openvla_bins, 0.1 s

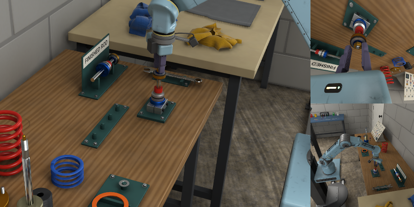R 17 -106 1543, -6 85 52, 39 50 -78, 26. Camera 860, 6 -86 -51

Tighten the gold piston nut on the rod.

130 128 129 130 93 107 92
